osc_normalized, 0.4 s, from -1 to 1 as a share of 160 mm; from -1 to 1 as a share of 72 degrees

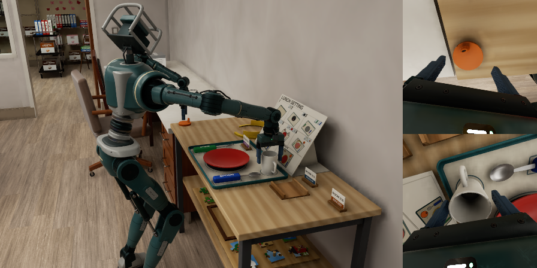R 445 -545 866, 0 0 -100, -96 27 0, 92. L 445 252 862, 0 0 -100, -57 -82 0, 102. Base. Camera -593 -1695 1562, 48 80 -35, 86 -52 -1

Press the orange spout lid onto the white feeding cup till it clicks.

[0.000, 0.000, 0.000, 0.000, 0.000, 0.000, -0.67, 0.006, 0.012, -0.085, 0.000, 0.000, 0.000, -0.85, 0.000, 0.000, 0.000]
